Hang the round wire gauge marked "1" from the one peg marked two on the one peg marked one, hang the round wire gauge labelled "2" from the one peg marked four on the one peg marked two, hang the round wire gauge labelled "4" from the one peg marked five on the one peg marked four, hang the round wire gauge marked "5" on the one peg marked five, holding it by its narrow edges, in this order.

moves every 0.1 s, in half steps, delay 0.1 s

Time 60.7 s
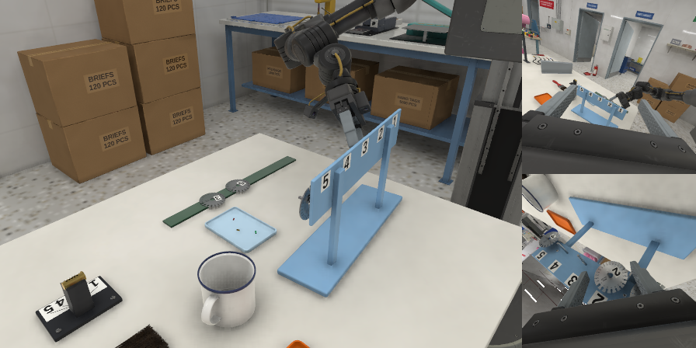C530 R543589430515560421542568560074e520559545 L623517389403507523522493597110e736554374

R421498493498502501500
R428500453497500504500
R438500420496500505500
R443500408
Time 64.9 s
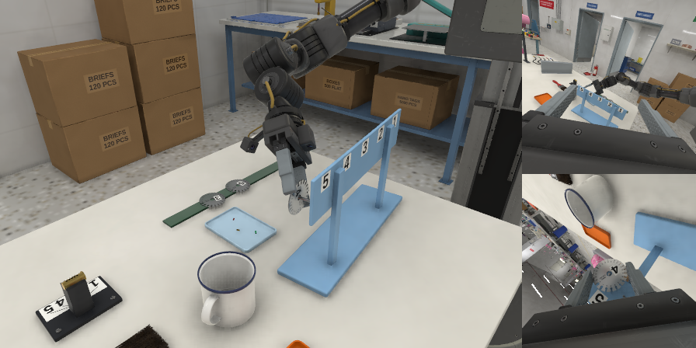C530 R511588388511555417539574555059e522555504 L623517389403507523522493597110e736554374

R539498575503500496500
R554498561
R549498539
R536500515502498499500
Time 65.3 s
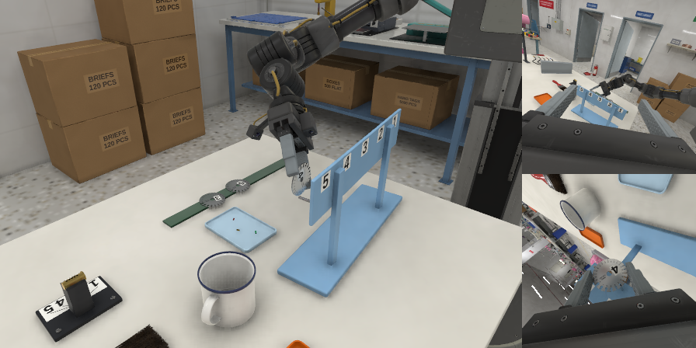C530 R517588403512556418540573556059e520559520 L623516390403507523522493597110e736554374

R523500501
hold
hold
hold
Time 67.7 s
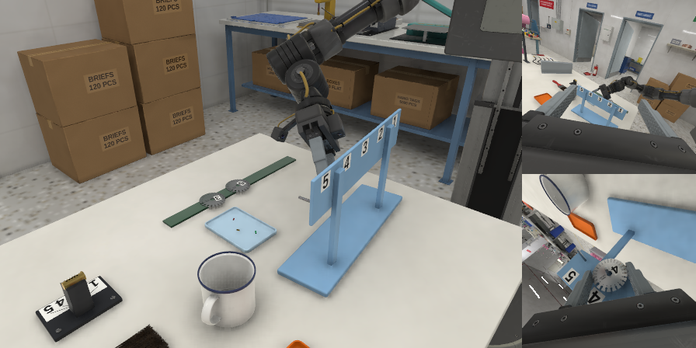C530 R527589399513557419540572556070e522560516 L623517390403507523522493597110e736554374

hold
R490500508
R474500519
R457500530500502504500
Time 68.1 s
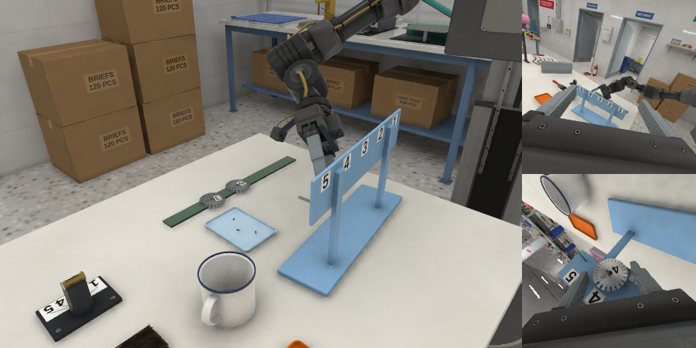C530 R526589399513557419540572556074e521560516 L623517389403507523522493597110e736554374

R450500534498500513500
R448500531496500523500
R455500522497500531500
R461502517500502537500
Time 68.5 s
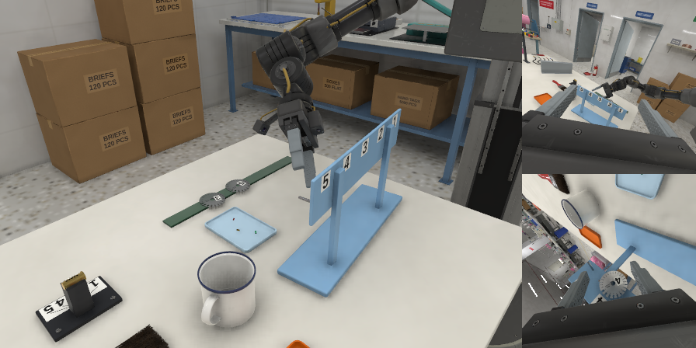C530 R516589406506556418532577555074e519558523 L623517390403507523522493597110e736554374

R465502515502502540500
R461502517504500541500
R461502517503500539500
R458504519506500540500
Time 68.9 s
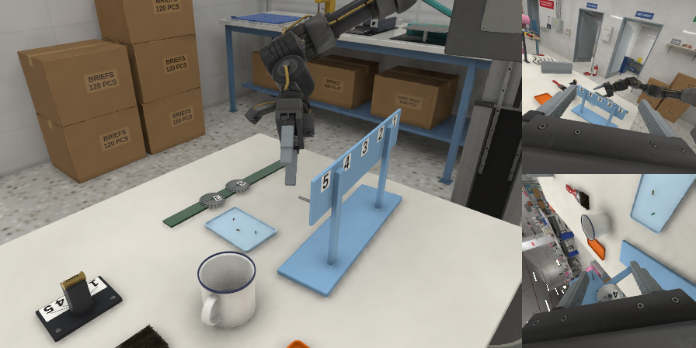C530 R508589409490557419509582557074e518557527 L623517389403507523522493597110e736554374

R458506519508502539500
R456504520510502538500
R458506523513500536500
R455506527516500537500
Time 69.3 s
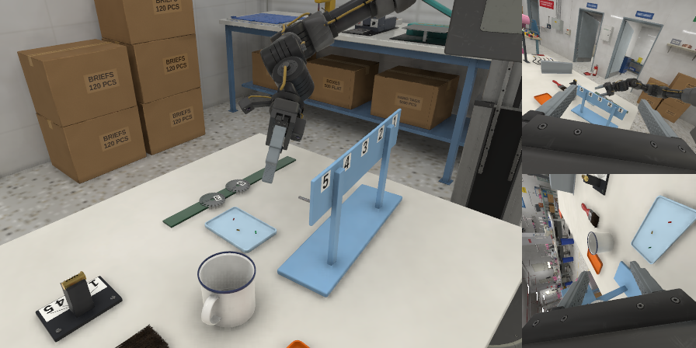C530 R498591414472557423485577562074e518555531 L623517389403507523522493597110e736554374

R457508530516500537500
R459510537518502536500
R460512543518502533500
R464512547520500532500
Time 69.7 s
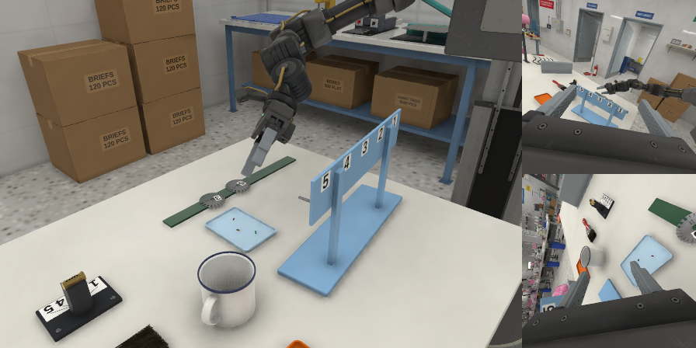C530 R490592421457557430467562571074e517553535 L623517390403507523522493597110e736554374

R465516553523500533500
R470516558525500532500
R474518565525500529500
R480522571527500528500
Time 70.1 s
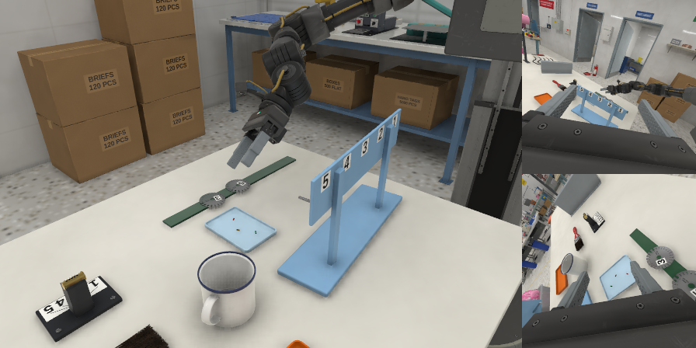C530 R483596432445558440455541580074e516551541 L623517390403507523522493597110e736554374

R481526577529502527500
R484532579530502525500
R488540582531500524500
R493546575527500519500
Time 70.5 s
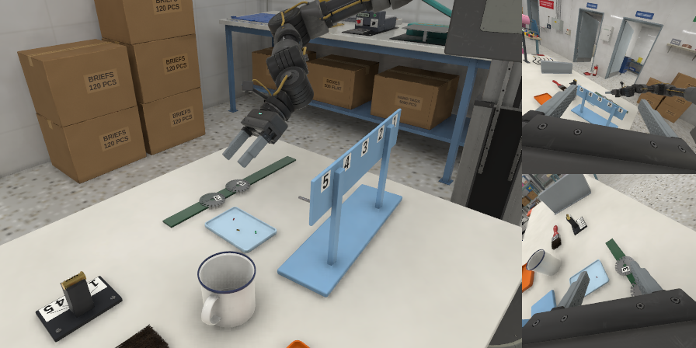C530 R480602449434558452451514586074e516549549 L623517390403507523522493597110e736554374

R499548556522500515500
R500542534515500510500
R499530514
R499516503503500501500
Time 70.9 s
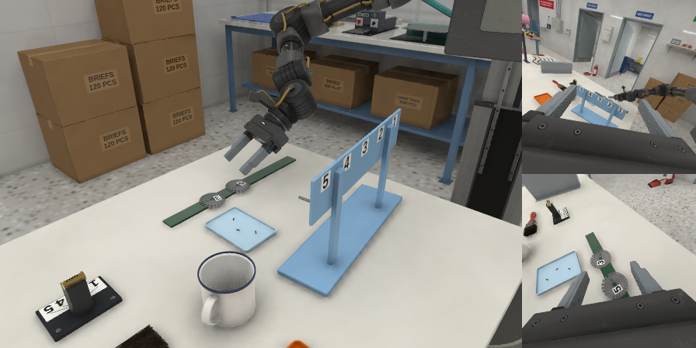C530 R480611457429558459450501587074e517550552 L623517390403507523522493597110e736554374

hold
hold
R500500500
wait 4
R502518499
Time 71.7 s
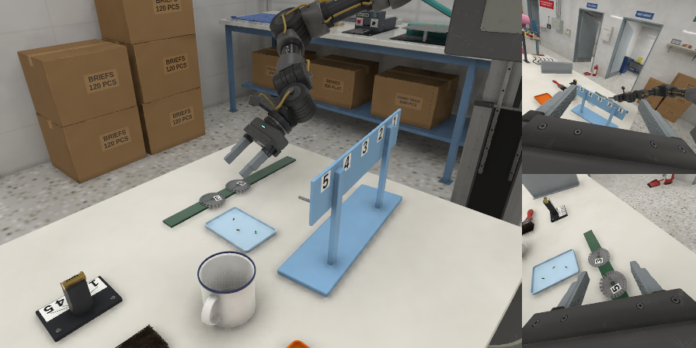C530 R480612457430558459450500587074e518550551 L623517390403507523522493597110e736554374

R502538499
R502550499
R500546500
R502534499
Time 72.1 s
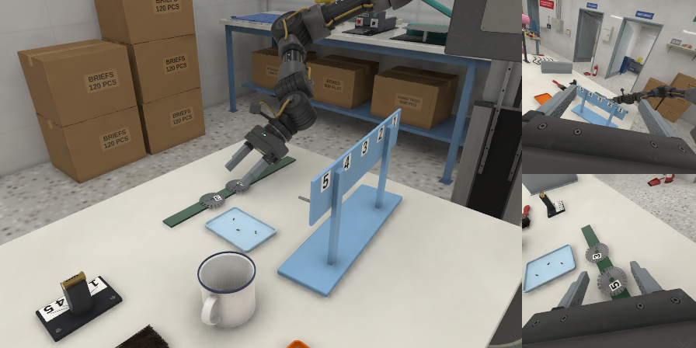C530 R480618457430558459450500587074e519553550 L623517390403507523522493597110e736554374

R500520500
R500510500
hold
hold
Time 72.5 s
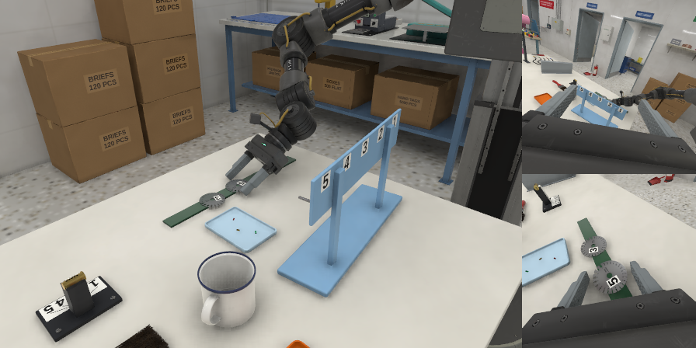C530 R480623456429558459450500587074e519556548 L623517390403507523522493597110e736554374

R502500499500500500472
hold
hold
hold
R500500500
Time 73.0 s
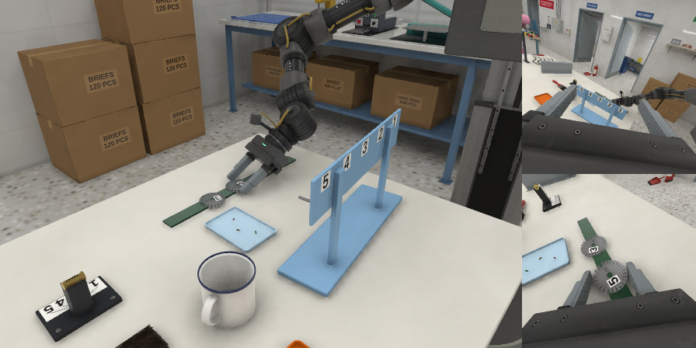C530 R480623456429558459450500587059e520556548 L623517390403507523522493597110e736554374

hold
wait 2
R500476500497500499500
R500454496495500498500
R502448478484500491500
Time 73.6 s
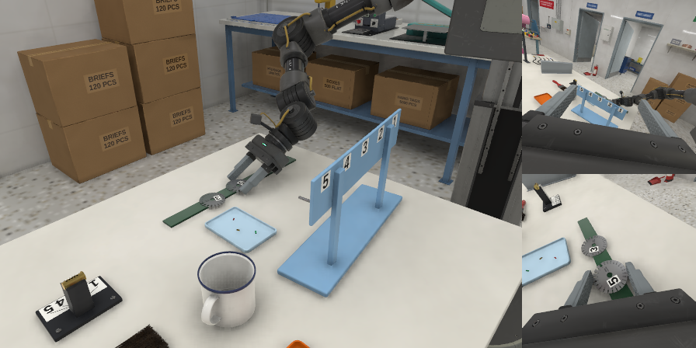C530 R480620456430558458450501587059e519554549 L623517389403507523522493597110e736554374

R505460459474500482500
R508472443469500476500
R508482436468500474500
R508484436468500474500e496504477
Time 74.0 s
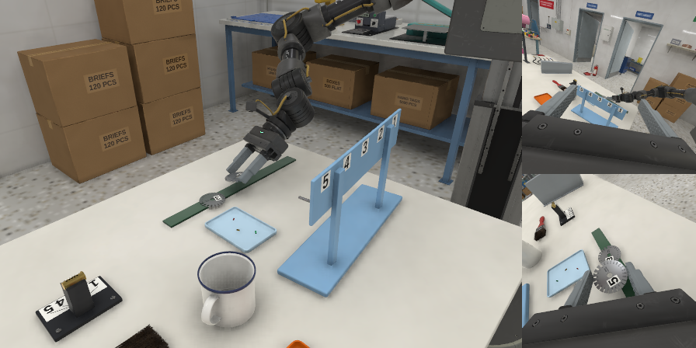C530 R481613449435558450451519585059e518553549 L623517390403507523522493597110e736554374

R509480438468500472500
R512476439472498470500
R512474439474498469500
R511472441475500468500
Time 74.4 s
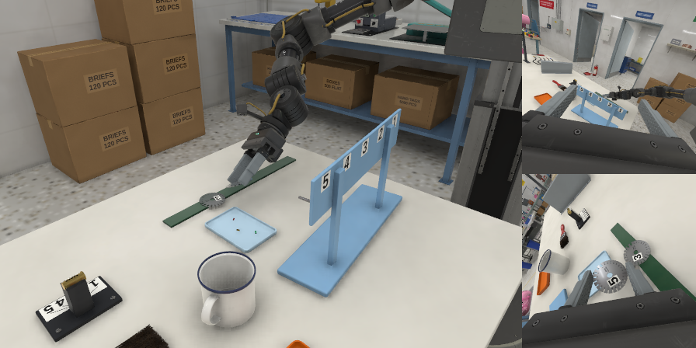C530 R483609435449557436459549577059e518554543 L623517390403507523522493597110e736554374

R516472441476500465500
R516470443478498464500
R518468442480498463500
R519466444482500464500
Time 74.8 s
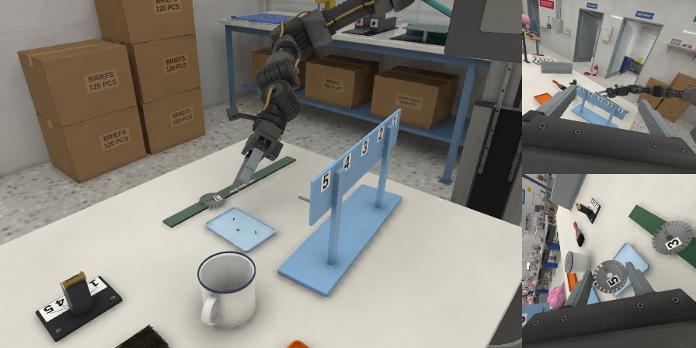C530 R486603423463556426473570567059e517555536 L623517390403507523522493597110e736554374

R522468445484500463500
R523470446486498462500
R526470447488498461500
R530470447489498460500
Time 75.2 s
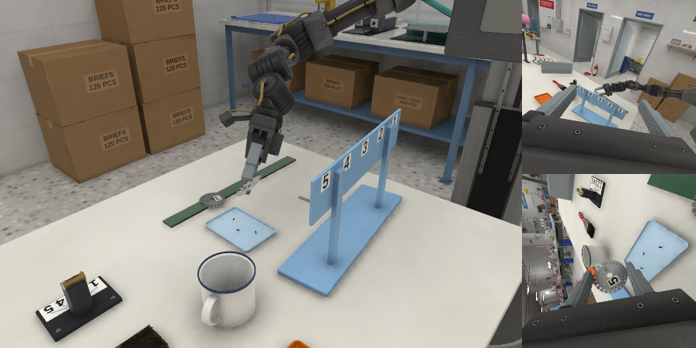C530 R490597411478556420493581558059e517555528 L623517389403507523522493597110e736554374

R533472448493498458500
R536472450496498459500
R541476450497498461500
R545480453498500460500
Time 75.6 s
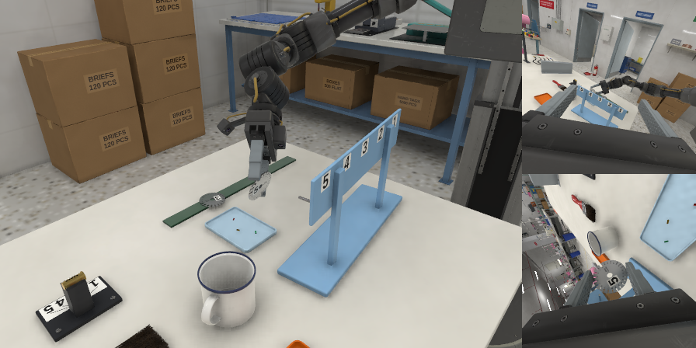C530 R497591401495556417517582554059e518554517 L623517389403507523522493597110e736554374

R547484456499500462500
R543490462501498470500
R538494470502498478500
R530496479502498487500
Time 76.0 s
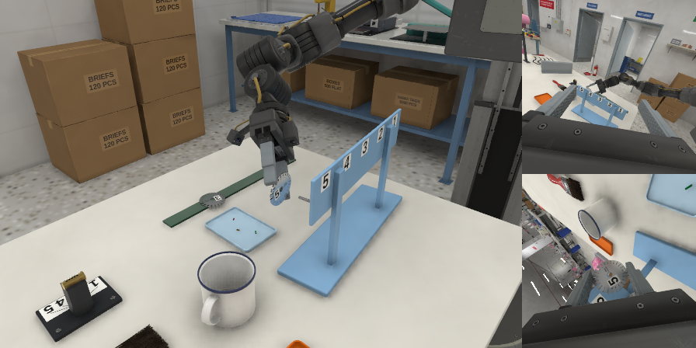C530 R506589392510555417536576554059e520554507 L623517389403507523522493597110e736554374

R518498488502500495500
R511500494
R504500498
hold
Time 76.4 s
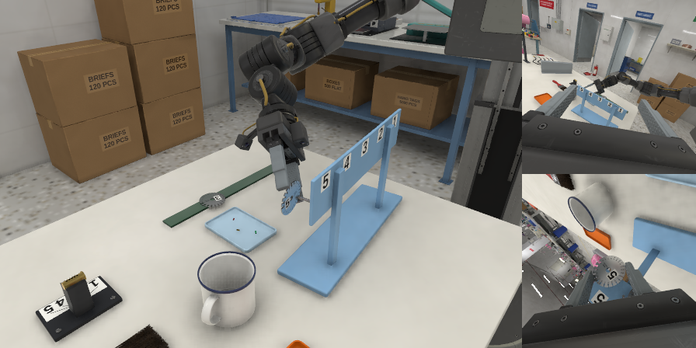C530 R510588389512555417539574555046e521554505 L623517390403507523522493597110e736554374

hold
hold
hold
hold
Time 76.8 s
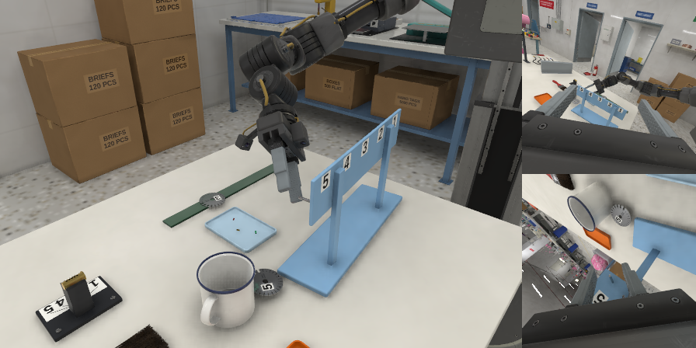C530 R510588389512555417539574555046e521554505 L623517389403507523522493597110e736554374

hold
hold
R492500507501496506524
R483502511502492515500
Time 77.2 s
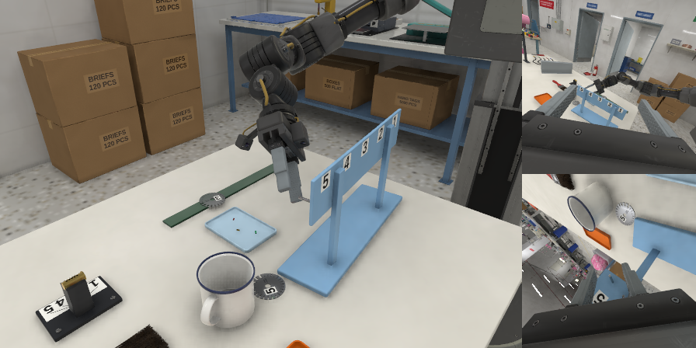C530 R510588389512555417539574555046e521554505 L623517390403507523522493597110e736554374

R476504515505486525500
R476508515506482531500
R474510514505480534500
R475516514506480536500
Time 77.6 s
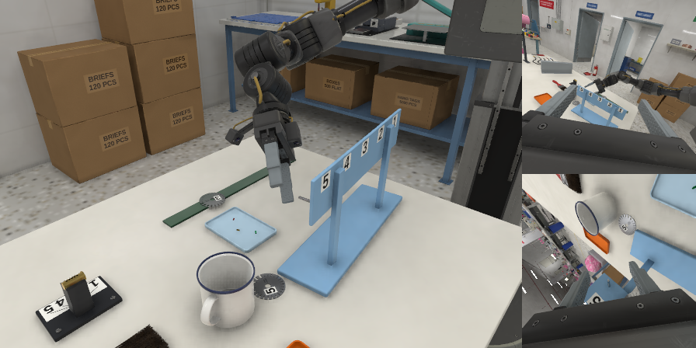C530 R506589392510559420522577560070e519550506 L623517390403507523522493597110e736554374

R475516512506480536500
R476522511506480536500
R479524507504480537500
R483526502506480536500
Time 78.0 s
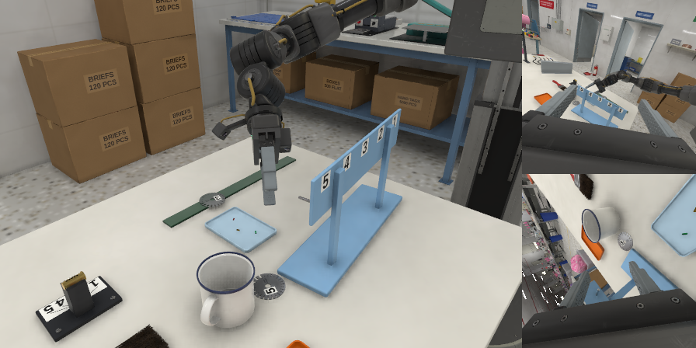C530 R500593395506565424490576564070e517547506 L623517390403507523522493597110e736554374

R486528499505480534500
R486528496505480534500
R488530495506480536500
R492528493506480536500
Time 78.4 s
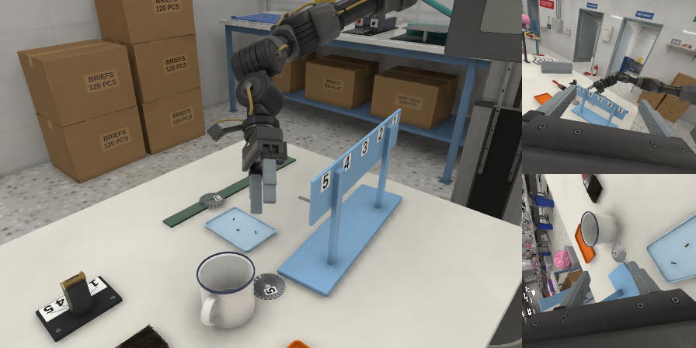C530 R497599394501568426466569563070e518546504 L623517390403507523522493597110e736554374

R495530491506480536500
R496528489504480537500
R497526486504480537500
R498526485506480536500
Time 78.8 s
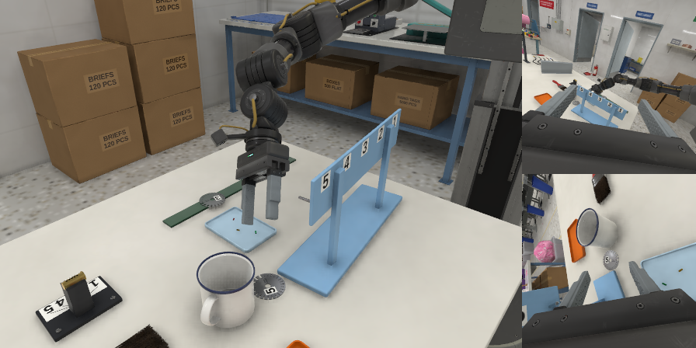C530 R496605393494570429441555559070e519546501 L623517390403507523522493597110e736554374

R502524483506480536500
R502524483506480536500
R502522483504480537500
R503522480504480537500
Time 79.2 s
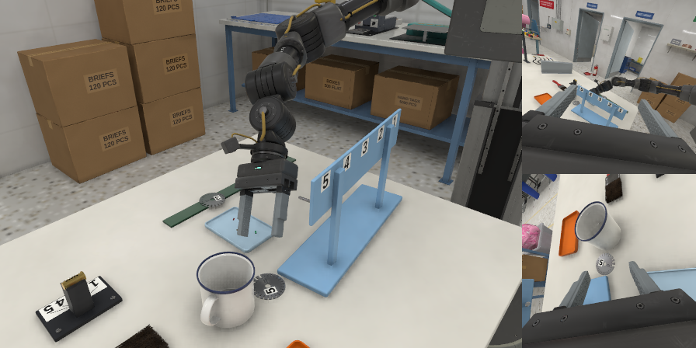C530 R496610389485570430419532549070e521547496 L623517389403507523522493597110e736554374

R505520481505480534500
R505518481505480534500
R505514481504484528500
R503512485503488521500
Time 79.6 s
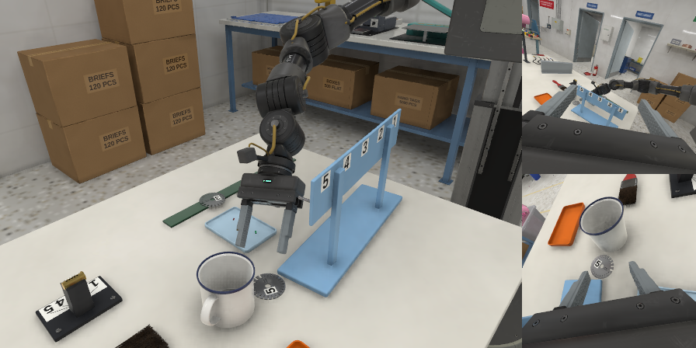C530 R497614385479568430408510537070e523548492 L623517389403507523522493597110e736554374

R502508487502492515500
R504506491500496509500
R502502495500498504500
hold
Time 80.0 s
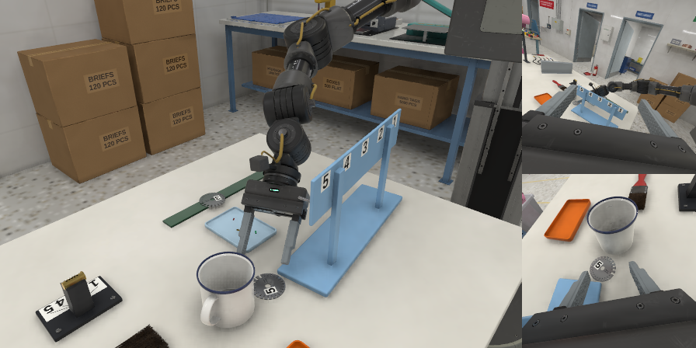C530 R497616382476567429406501533070e524548490 L623517389403507523522493597110e736554374

hold
hold
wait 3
R503506489502500499500
R507512476502498499500
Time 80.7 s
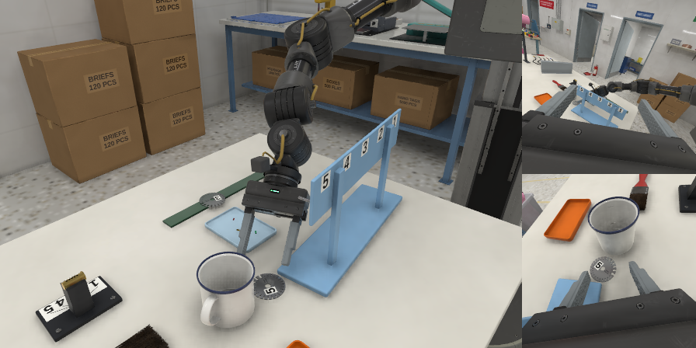C530 R497616382476567430405500532070e525548490 L623517390403507523522493597110e736554374

R510518465502496499500
R508520466502496499500
R507520476502498499500
R504520486
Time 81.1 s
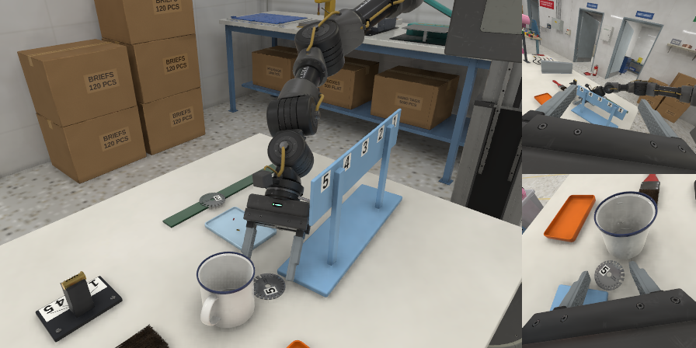C530 R499620375479568430405501530070e532550479 L623517389403507523522493597110e736554374

R501518497
R500514500
hold
hold
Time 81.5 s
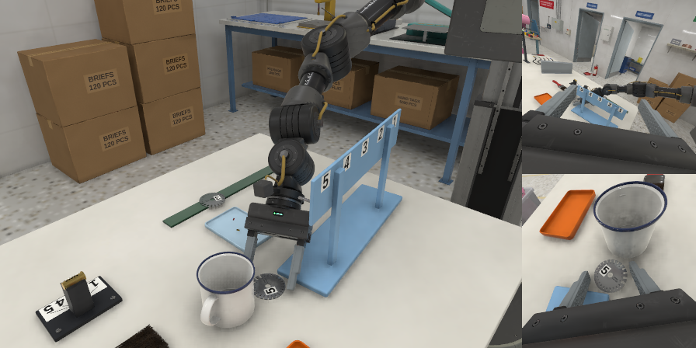C530 R499623375478568430405500530070e534551478 L623517390403507523522493597110e736554374

hold
hold
hold
R500500500500500500476
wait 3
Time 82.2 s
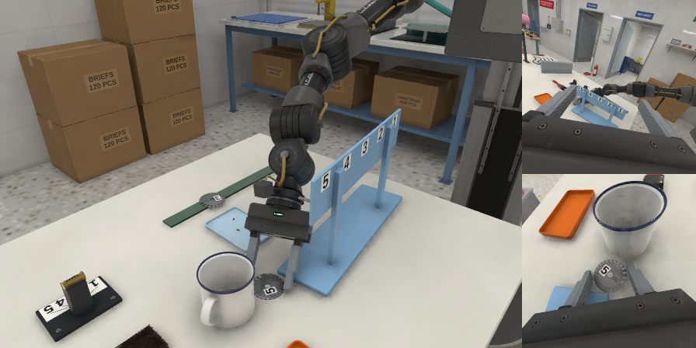C530 R499623374478568430405500530055e534551478 L623517390403507523522493597110e736554374

R500504500
hold
hold
hold
R501498502
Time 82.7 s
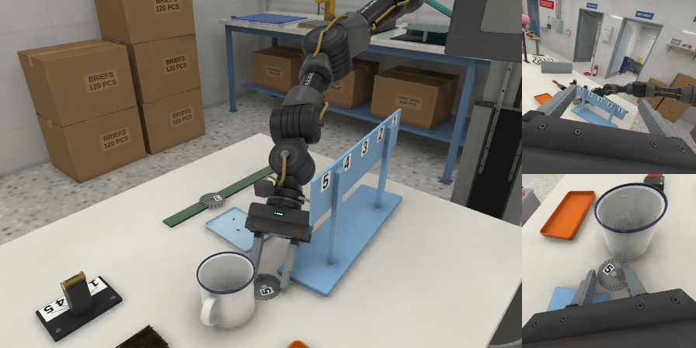C530 R499623374478568430405500530046e534551477 L623517390403507523522493597110e736554374

R499494503
R497492499500498500500
R495494498498496501521
R495498498494494501500
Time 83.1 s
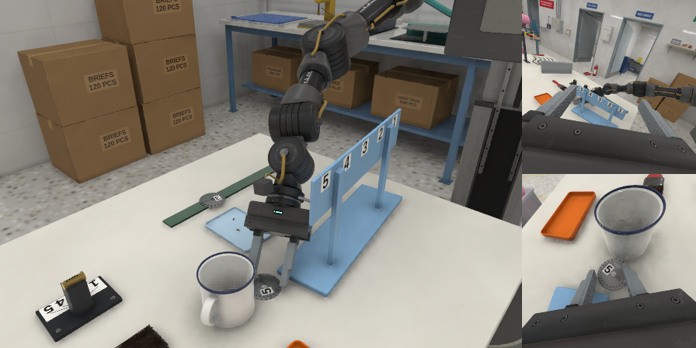C530 R499622374479568430404500529046e533550478 L623517390403507523522493597110e736554374

R493500499492496502500
R493502499494496501500
hold
R498502501498498501500
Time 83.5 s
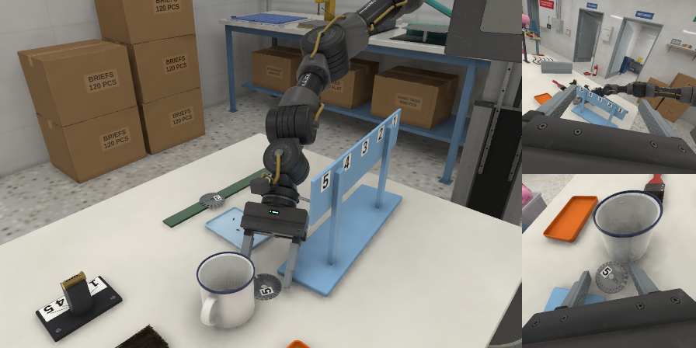C530 R498622374480565426403500526067e533551479 L623517390403507523522493597110e736554374

hold
hold
R500498500
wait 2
R500502500
